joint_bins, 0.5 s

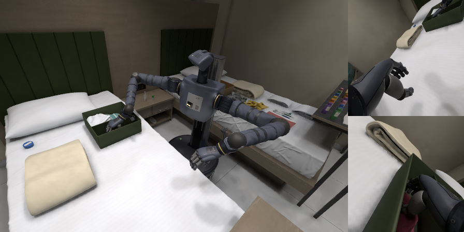R joints 94 73 -120 111 25 -46 86, 553 -392 610, 20 -5 -98, 95 -22 21, 39, tips 15 19 124, 21 72 125, 4 73 125, -13 72 121, -28 75 109. L joints 114 74 -108 103 118 -50 -29, 530 290 801, 11 -13 -98, -62 76 -17, 40, tips 15 -19 124, 21 -75 125, 4 -74 125, -12 -75 121, -27 -77 109. Torso joints 415. Base. Camera 1055 478 1437, -68 -47 -56, -60 79 7

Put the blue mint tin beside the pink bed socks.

132 132 133 130 129 127 123 98 128 129 128 128 128 128 128 128 128 128 128 128 128 128 128 128 128 128 128 128 128 128 106 128 128 128 128 128 128 128 128 128 128 128 128 128 128 128 128 128 128 128
